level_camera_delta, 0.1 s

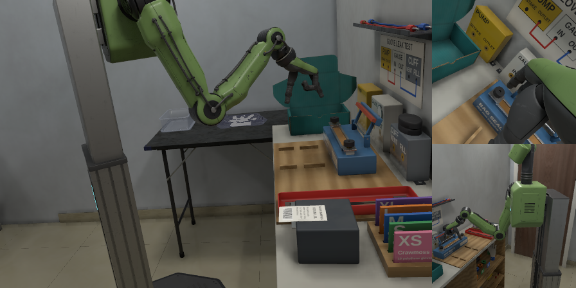R 254 275 1212, 0 100 0, 98 0 22, 72, tips 15 -12 123, 16 106 124, 6 43 74, -10 40 66. Base. Camera 1317, -4 31 95, 99 12 0

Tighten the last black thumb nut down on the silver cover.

done
